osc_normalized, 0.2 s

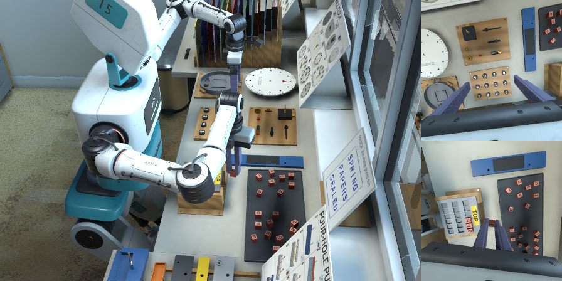R 402 -72 890, 2 0 -100, 97 -26 1, 17. L 380 319 946, 0 0 -100, 0 -100 0, 128. Base. Camera 518 -1254 1958, -12 77 -62, 99 12 -5

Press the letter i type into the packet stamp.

[-0.256, 0.085, 0.006, 0.009, 0.013, 0.215, 1.00, 0.000, 0.000, 0.000, 0.000, 0.000, 0.000, -1.00, 0.000, 0.000, 0.000]
